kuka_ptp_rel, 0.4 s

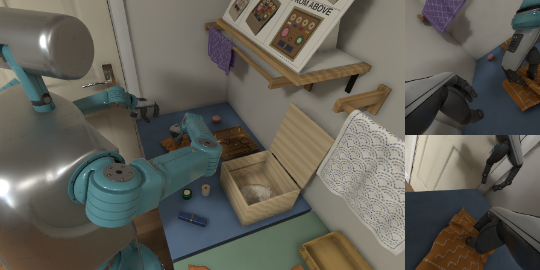R joints 75 3 -92 56 93 -41 -35, 528 85 14, 0 1 -100, 20 98 1, 0, tips 14 43 122, 17 58 124, 3 57 124. L joints 29 43 -33 123 15 -76 47, 508 231 105, 18 0 -98, -98 1 -18, 29, tips 15 -25 124, 21 -69 125, 4 -69 125. Torso joints 276. Base. Camera -22 -539 807, 57 49 -67, 66 -75 2

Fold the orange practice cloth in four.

R: PTP_REL {A1 0.38, A2 0.25, A3 0.01, A4 0.64, A5 -0.16, A6 -0.20, A7 0.58}
R: SET_index({index_x -0.5, index_y -1.0, index_z 0.3})
R: SET_middle({middle_x 1.0, middle_y -0.6, middle_z -0.6})
L: PTP_REL {A1 -0.03, A2 0.02, A3 0.00, A4 0.09, A5 -0.03, A6 -0.04, A7 0.03}
L: GRIP(29.1)
